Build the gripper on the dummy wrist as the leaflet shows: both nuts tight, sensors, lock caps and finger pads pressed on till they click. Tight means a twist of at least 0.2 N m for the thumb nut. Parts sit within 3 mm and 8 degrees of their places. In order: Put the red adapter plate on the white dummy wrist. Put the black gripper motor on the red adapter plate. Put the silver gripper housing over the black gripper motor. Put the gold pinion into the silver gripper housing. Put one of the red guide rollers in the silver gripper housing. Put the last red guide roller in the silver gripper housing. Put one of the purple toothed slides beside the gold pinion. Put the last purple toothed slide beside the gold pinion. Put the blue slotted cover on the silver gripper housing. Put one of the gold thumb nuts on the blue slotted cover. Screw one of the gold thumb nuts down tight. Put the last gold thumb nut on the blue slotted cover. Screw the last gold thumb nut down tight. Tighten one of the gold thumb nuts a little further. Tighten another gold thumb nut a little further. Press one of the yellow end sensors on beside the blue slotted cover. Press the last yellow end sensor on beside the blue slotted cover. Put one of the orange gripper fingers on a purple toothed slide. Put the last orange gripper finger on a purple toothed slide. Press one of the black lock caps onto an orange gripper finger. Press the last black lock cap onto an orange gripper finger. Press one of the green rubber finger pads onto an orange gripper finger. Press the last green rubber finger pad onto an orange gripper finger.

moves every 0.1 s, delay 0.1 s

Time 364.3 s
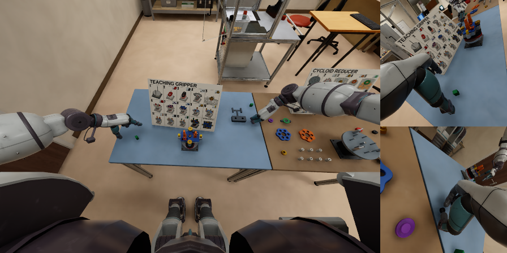C561 R614683371479594526421500439006t524539633i526577635m509554593e653564289 L415659334506600504422507438070t522503653i521381656m509446593e331553238 E500560

Rt500501500i500495500 Lt500489500i500507499
Rt500502500i500495500 Lt500489500i500507499
Rt500504500i500495500 Lt500489500i500508500
Rt500504500i500495500 Lt500489500i500510500
Rt500500499i500499499 Lt500490500i500511500
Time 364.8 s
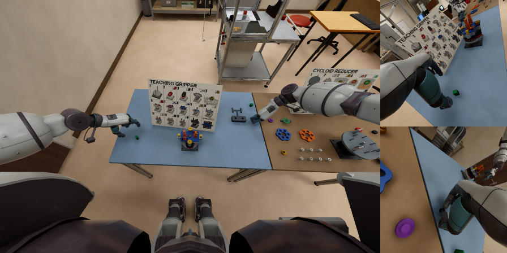C560 R614682371479594526421500439001t524541634i527571636m509554593e654564289 L415659334506600504422507438044t522484653i521394655m509446593e331553238 E500560

R500499500t501502498i501498498m500500499 Lt500491500i500511500
R500496500t501503498i501497498m500500496 Lt500492500i500511500
R500483501t501504499 Lt500492500i501511500
R498469500i500496499m500500496 Lt500491500i501511500
R491457495500502500500t500506498i500495498m500500496e516475483 Lt500496500i501507500
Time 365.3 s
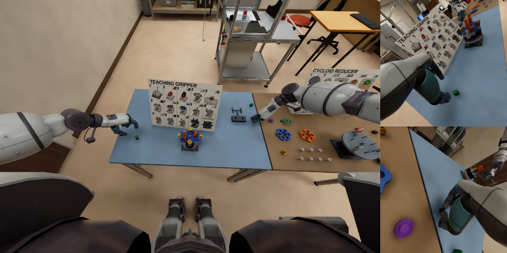C561 R613676371479594527421500439000t524541634i527570635m509554589e656560287 L415659334506600504422507438023t521471653i522412655m509446593e331553238 E500560

R482454488500505500500m500500496e518473477 Li500504499m500500499
R470458482500507500500t501507497i501494497m500500496e518476474 Lt500501500i500501500m500500501
R462463478500507500500e516481474 Lt500497500i500503500
R456473472499507501500m500500496e513486477 L500502499t500499499i500500501m500500501
R454474473500508501500e511488478 Lt500494499i500505499m500500498
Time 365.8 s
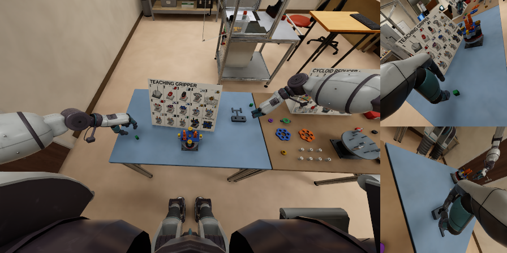C560 R600658363483594529415501447000t524541634i527570635m509554584e664549275 L415660334506600504422507438018t522469653i523416655m509446593e331553238 E500560

R453475473500508501500m500500496e509489481 Lt500498500i500502500m499500500
R453477471500507501500e507491484 Lt500499500i500503499
R454477471500507501500m500501498e506492487 Lt500497499i500505499m500500498
R454475473500508501500 Lt500502500i500499500m501500500
R453477472499508501500 Lt500498500i500501500
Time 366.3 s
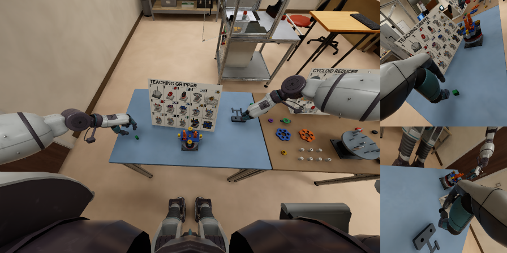C560 R577645349487594532409501459001t524541634i527570635m509555579e668544267 L415659334506600505422507438011t522465652i523421654m508446591e331553238 E500560

R453476473500507501500t500506497i501495498 Lt500496500i500503500m500500498
R452478474500507501500e499493503 Lt501492499i501507499m500501496
R450481476500508501500e496493512 Lt500502501i500497501m499500501
R447485479500508501500t501507497i501494497e492495522
R445492481500507501500e487500531 Li499494501
